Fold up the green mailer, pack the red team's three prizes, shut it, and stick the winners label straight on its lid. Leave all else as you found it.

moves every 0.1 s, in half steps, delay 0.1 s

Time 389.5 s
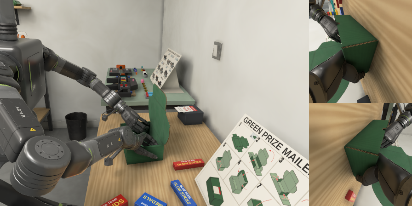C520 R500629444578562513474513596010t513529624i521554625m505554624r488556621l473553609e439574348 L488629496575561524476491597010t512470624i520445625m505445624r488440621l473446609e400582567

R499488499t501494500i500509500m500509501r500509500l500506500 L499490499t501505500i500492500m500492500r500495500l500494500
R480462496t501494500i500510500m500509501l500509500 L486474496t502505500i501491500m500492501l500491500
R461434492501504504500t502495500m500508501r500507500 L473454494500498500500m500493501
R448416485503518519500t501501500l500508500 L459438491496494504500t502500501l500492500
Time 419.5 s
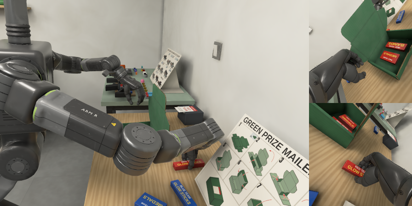C520 R535632435500600500475500597026t515524625i521565626m504566626r488566622l473567609e488571362 L476596506514599496405514528021t515471624i521435625m504435625r488435621l472433609e383563560

Rt501515495i500491497m500497498r500497499
R499494499t501518495i500491497m500496498
R499466499t501518496i500490497m500495499l500498500
R499430499i500489497
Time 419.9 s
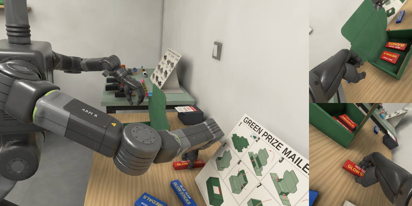C520 R535631435500600500475500597025t516525624i521565626m504566625r487565622l473563609e488570361 L476596506514599496405514528021t515471624i521435625m504435625r488435621l472433609e383563560

R500394494m500496499
R501378483e511442471
R507390451500502500500
R506416420500506500500
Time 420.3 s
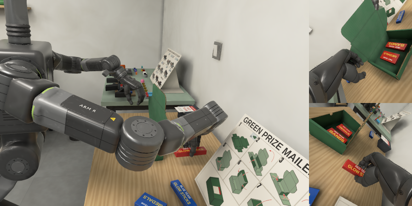C520 R536610433500600500475500597025t516526624i521565626m504565625r487565622l473562609e490560355 L476596506514599496405514528021t515471624i521435625m504435625r488435621l472433609e383563560

R479436414500526500500
R444446429500548500500
R416454452499562501500
R405456473501568501500
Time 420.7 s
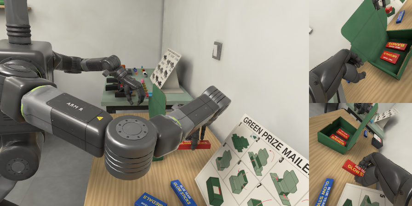C520 R530598417501600499498501600025t516526624i521565626m504565625r487565622l473562609e481555332 L476596506514599496405514528021t515471624i521435625m504435625r488435621l472433609e383563560

R399456484501570501500
R399456486501572501500
R404460487500566503500t499517495
R413464487500560503500
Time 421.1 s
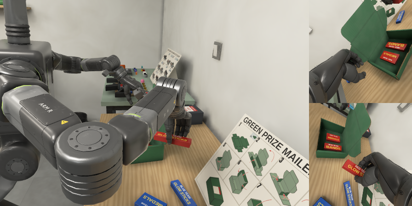C520 R510589413501600500547500588025t516526624i521565626m504565625r487565622l473562609e470549318 L476596506514599496405514528021t515471624i521435625m504435625r488435621l472433609e383563560

R444476491501540501500
R476488497
hold
R501498501499500501500
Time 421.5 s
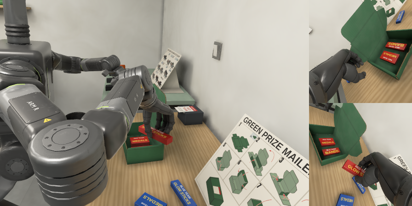C520 R500585411500600500566500575025t515525624i521565626m504565625r487565622l473562609e469548316 L476596506514599496405514528021t515471624i521435625m504435625r488435621l472433609e383563560

Re501492499
hold
hold
hold
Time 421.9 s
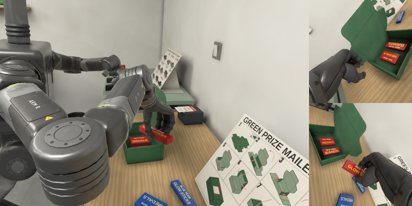C520 R500585412500600500566500575025t515525624i521565626m504565625r487565622l473562609e469547316 L476596506514599496405514528021t515471624i521435625m504435625r488435621l472433609e383563560

hold
R499500501
R500500503
hold
R499498501
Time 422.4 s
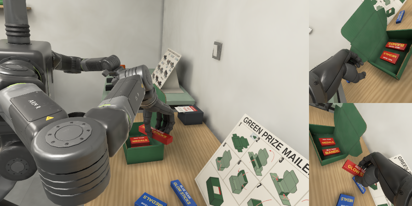C520 R500585412500600499566500575025t515525624i521565626m504565625r487565622l473562609e469547317 L476596506514599496405514528021t515471624i521435625m504435625r488435621l472433609e383563560

hold
hold
B498501499
B489506496
B475513492
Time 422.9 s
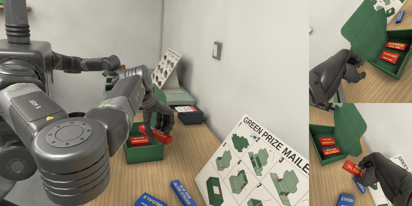C520 R499586412499600500566501575024t515525624i521565626m504565625r487565622l473562609e467547317 L476596506513599496405514528021t515471624i521435625m504435625r488435621l472433609e382563561

B461521488
B453525485
B450527484
R501498501 B453525484
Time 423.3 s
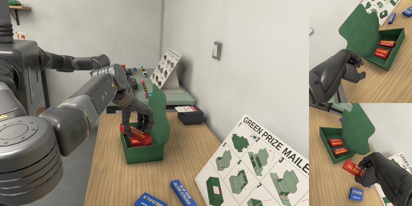C520 R477585411500600500569500572025t515525624i521565626m504565625r487565622l473562609e443547317 L457595506514599496406515532021t515471624i521435625m504435625r488435621l472433609e367563564

B462521487
B476514491
R510504499501500501500 B491506497
R511504498
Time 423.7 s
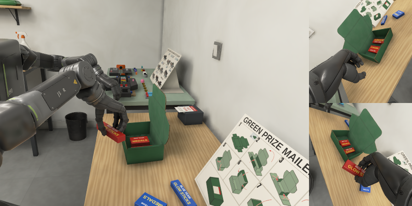C520 R463585412501600500571500570025t515525624i521565626m504565625r487565622l473562609e427547318 L446595507514599495407515535021t515471624i521435625m504435625r488435621l472433609e359563567

hold
hold
hold
hold
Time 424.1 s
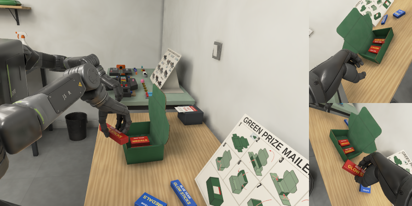C520 R466586411499600500571500571025t515525624i521565626m504565625r487565622l473562609e428547318 L448596506513599495407514535021t515471624i521435625m504435625r488435621l472433609e359563567

hold
hold
hold
R515512538500510500500
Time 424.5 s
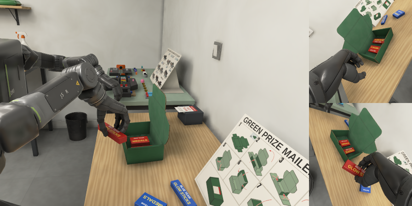C520 R465585411500600500571500571025t515525624i521565626m504565625r487565622l473562609e428547318 L448596507514599495407514535021t515471624i521435625m504435625r488435621l472433609e359563567

R529524577500520500500
R537534601500526500500
R540534604500528500500
R540534607500530500500
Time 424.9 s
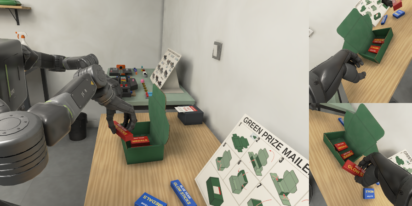C520 R472592429499600500581501558025t515525624i521565626m504565625r487565622l473562609e443553336 L448596507513599495407514535021t515471624i521435625m504435625r488435621l472433609e359563567

R540534607499530499500e562524625
R539534605500530497500e549522626
R539534605500530497500e536522626
R539538605501530499500e525524626
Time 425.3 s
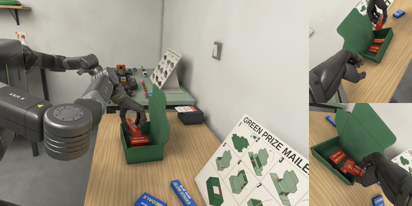C520 R479598448499600500591501542025t515525624i521565626m504565625r487565622l473562609e452557355 L448596507513599495407514535021t515471624i521435625m504435625r488435621l472433609e359563567

R538540595501526499500e512522618
R528552569500520500500e501526588
R515554538499512499500e495526551
R506538513
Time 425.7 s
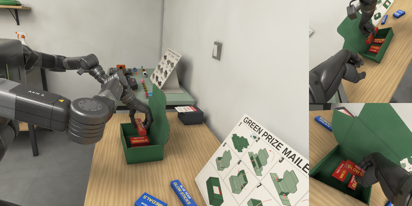C520 R486608466499600500596501526025t515525624i521565626m504565625r487565622l473562609e455562378 L448596507514599495407514534021t515471624i521435625m504435625r488435621l472433609e359563567

Rt499517495i499489497r501497499
hold
R497498497501500499500
hold
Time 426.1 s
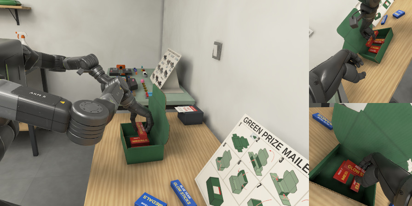C520 R486611467500600500597500525025t515525624i521565626m504565625r488565622l473562609e454564381 L448596507514599495407514535021t515471624i521435625m504435625r488435621l472432609e359563567

hold
R500496497
hold
R499494496
R499494496
hold
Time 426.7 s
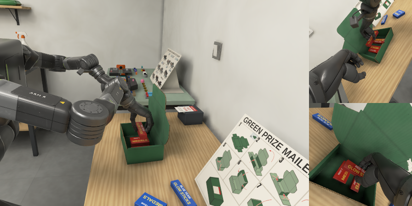C520 R486611467500600500597500525025t515525624i521565626m504565625r488565622l473562609e454564381 L448596507513599495407514535021t515471624i521435625m504435625r488435621l472433609e359563567

hold
hold
R500536497
R497574497
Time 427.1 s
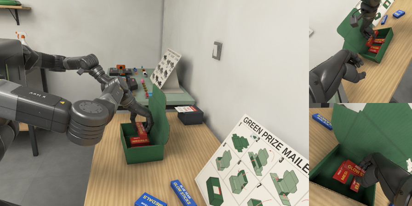C520 R487613467500600500597500525025t515525624i521565626m504565625r488565622l473562609e454565381 L448596507514599495407514535021t515471624i521435625m504435625r488435621l472433609e359563567

R497582497
R499556499
R499528499
R497510497
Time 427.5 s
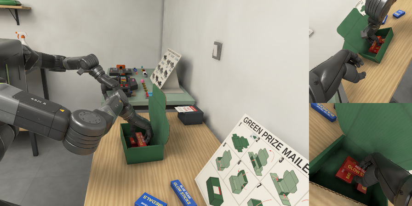C520 R486626467500600500597500525025t515525624i521565626m504565625r488565622l473562609e452572381 L448596507513599495407514535021t515471624i521435625m504435625r488435621l472433609e359563567

Re503494500
hold
hold
Rt500517495i499490497m501497499
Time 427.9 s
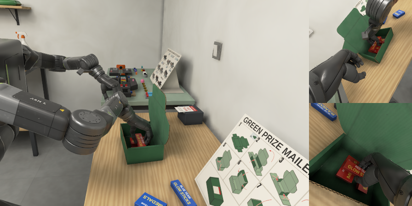C520 R486626467500600500597500525025t515525624i520565626m504565625r488565622l473562609e452571381 L448596507514599495407514535021t515471624i521435625m504435625r488435621l472433609e359563567

hold
Rt500509498i500495499m500499500r500499499 Lt500504500i500496500m500496500r499496500l500496500
Rt500500501i501500500m499500500r500499500
Rt500499500i501501500m499501500r500501500l500501500
Rt500499500i500502500m500502500r500502500l500502500
Rt500499500i500502500m500502500r500503500l500503500
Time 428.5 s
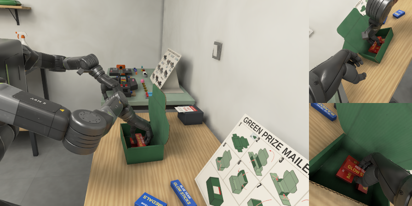C520 R486626467500600500597500525028t515523625i521566626m504567625r488566622l473562609e452571381 L448596507514599495407514535029t515475624i521431625m504431625r487431621l472429609e359563567

Rt500498500i500503500m500503500r500503500l500504500
Rt500494500i500508500m500507500r500508500l500510500
Rt500496500i500509500l500511500
Rt500498500i500508499l500510500
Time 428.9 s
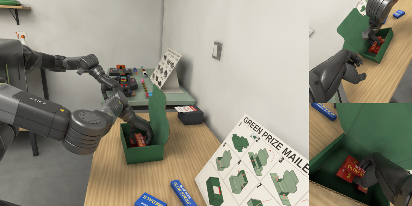C520 R486626467500600500597500525039t515519625i521573626m504573625r488573622l473572609e452571381 L448596507514599495407514535029t515475624i521431625m504431625r487431621l472429609e359563567

Ri500505499
Ri500501500
Ri500498500
hold
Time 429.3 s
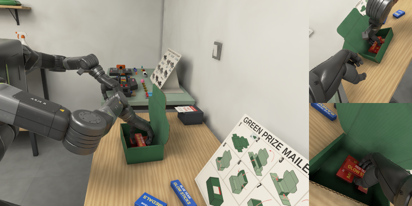C520 R486626467500600500597500525041t515519625i521577625m504574625r488575622l473577609e452571381 L448596507514599495407514535029t515475624i521431625m504431625r487431621l472429609e359563567

Ri500498500
R499496499 L499496499
hold
R499476499 L505500493506506495500
R499444499 L516506485518518484500
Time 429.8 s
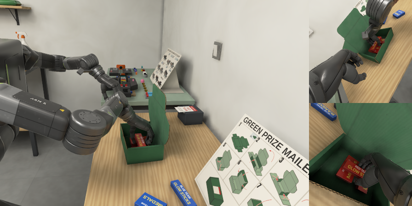C520 R486625467500600500597500525040t515519625i521575625m504574625r488575622l473577609e452571381 L448596507515599496408515536029t515475624i521431625m504431625r487431621l472429609e359563567

R499408496 L527512479527530479500
R498386491501498499500e518444490 L529516479530532476500
R492374485502494496500e518436481 L531516480531532475500
R486376475502490493500e513440470 L526516482530530476500
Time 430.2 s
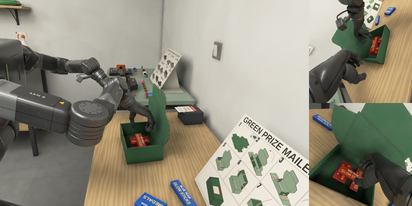C520 R486607466501600501597499526040t515519625i521575625m504574625r488575622l473577609e454564380 L454599504529595509419519555029t515475624i521431625m504431625r487431621l472429609e363566566

R480378466503488489500e508446458 L528514480530532476500
R479376459505488488500e505446452 L528514480530532473500
R481380461505488488500e502446455 L529516482528532475500
R486376467505488488500 L529518482530532476500
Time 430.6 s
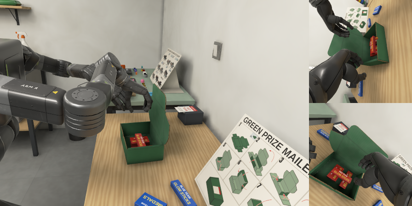C520 R482579458510599504593489535040t515519625i521575625m504574625r488575622l473577609e456549369 L462603500551584520440518578029t515475624i521431625m504431625r487431621l472429609e367570563

R506384489503492489500 L531516483530532476500
R537402520502502493500 L531520483528532475500
R564422553500512497500 L533522483528532475500
R581438572500518497500 L536528483530532476500
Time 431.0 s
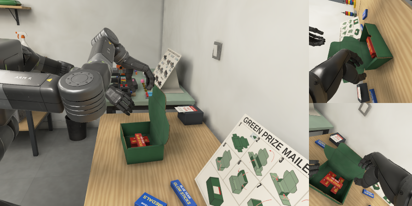C520 R489558462515599506593483534040t515519625i521575625m504574625r488575622l473577609e457539375 L469606497569569522462508592029t515475624i521431625m504431625r487431621l472429609e371572561

R574470568501518499500e500468586 L535532485525526480500
R557508548501514499500 L532534485513514488500
R536524524 L522528486506506495500
R514518506 L510512491
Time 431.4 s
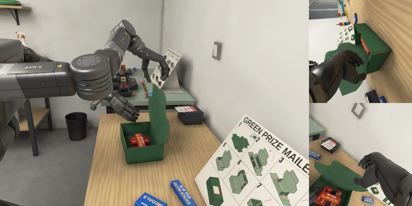C520 R502557473516599504595483526040t515519625i521575625m504574625r488575622l473577609e457536388 L476613495578559521474500597029t515475624i521431625m504431625r487431621l472429609e376575558

R503504497
hold
L497498500
hold
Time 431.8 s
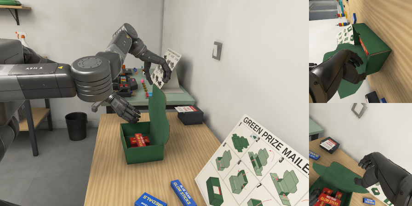C520 R502557473517598505595483525040t515519625i521575625m504574625r488575622l473577609e457536388 L477613494578559521475500597029t515475624i521431625m504431625r487431621l472429609e376575558

hold
R499500499 L499498496
hold
hold
hold
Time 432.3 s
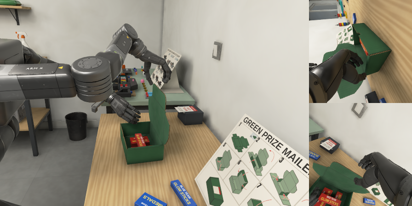C520 R502558473517598505595483525040t515519625i521575625m504574625r488575622l473577609e457536389 L477613494578559521475500597029t515475624i521431625m504431625r487431621l472429609e376575558

R501524499t500506500i500496500m500495500r499495500l500496500 L518532502t500494500i500504500m500504500r500505500l500505500
R507550499 L539564508
R510560499i500495500m500495500r500495500l500496500 L545578508m500504500l500505500
R509548498500502500500t500505500i500496500m500495500r500495500l500496500 L536560508t500496500i500504500m500504500r500505500l500505500
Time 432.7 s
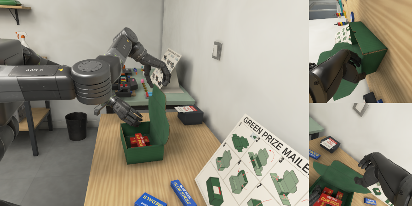C520 R503565473517599505595483525032t515524625i521571625m504570625r487571622l473573609e457541388 L482622495578559521474500597021t515471624i521434625m504434625r487435621l472433609e380579554

R503526497t500505500i500496500m500495500r500495500l500496500 L520536504t500496500i500504500m500504500r500505500l500505500
R497506497t500505500i500496500m500495500r500495500l500495500 Lt500496500m499504500l500505500
Rt500505500i500496500m500495500r500495500l500495500 L499506501t500496500i500504500m499504500r500505500l500505500
Rt500505500i500496500m500495500r500495500l500495500 Lt500501500i500504500m500504500r500505500l500505500
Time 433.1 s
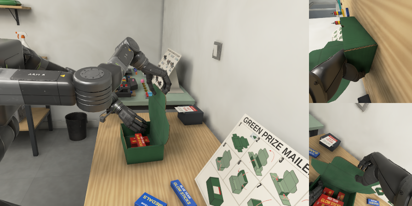C520 R504569473517598505595483525021t515529625i521566625m504564625r487565622l473568609e457543388 L486628496578559520474500597013t515467625i521438625m504439625r487440621l472439609e382579553

Rt500505500i500495500m500495500r500495500l500495500 Li500504500m500504500r500505500l500505500
Rt500505500i500495500m500495500r500495500l500494500 Li500504500m500504500r500505500l500505500
Rt500505500i500495500m500495500r500495500l500494500 Li500504500m500504500r500505500l500505500
Rt500505500i500495500m500495500r500495500l500494500 Li500504500m500504500r501500500
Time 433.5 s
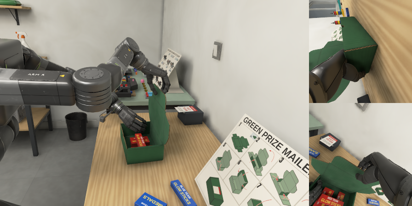C520 R504570473517599504595483525009t515535625i521561625m504558626r487559622l473562610e457543388 L486628496578560520475500597010t515468625i521443625m504444625r487445622l472445609e382579553

Rt500505500i500495500m500494500r500494500l500494500 Li500505500m500505500
Rt500505500i500495500m500494500r500494500l500494500 Li500505500m501500500
Rt500501500i500495500m500499500 Lt501490498i499503499m500502499r500501499l500501500
R496498498500500497500t500503499i500496500m500498499r500498499l500499499 Lt503476491i499509495m501505497r500503499
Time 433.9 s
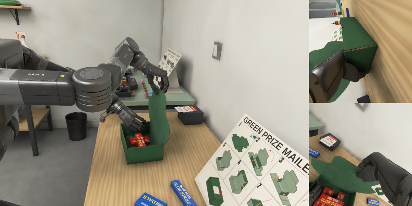C520 R504569473517598505595483525001t515538626i521555626m504553626r487553622l472555610e457543388 L486628496578560520475500597007t515469625i521447626m504446626r488445622l472447609e382579553

R481500493504500486500t502519493i500494497m500495497r501497499l501498499 Lt505464483i498516491m500509495r500504498
R462502488507500472500t504533485i499487493m501491495r501495498l501498499e502510466 Lt505463481i499519490m501510494r500504498l501503499
R451506485509500462500t505541477i499482490m501488494r501493497 Lm501511495r501505498
R446508484510500461500t505539478l501497499 Lt505464482m501511495r501504498
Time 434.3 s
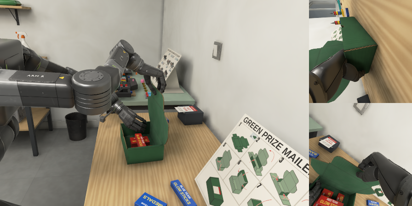C520 R500570472529595507592470525000t515540625i521552625m504552625r487553622l472555609e458545383 L486628496577560521474500597003t515465624i517447624m504446625r487446621l471447609e382579553

R446512484512502462500 Li502519491l502503499
R448516485510502464500t506538479r502492497
R458518487510502464500e496526493
R469520490510502464500m502488493e496526496
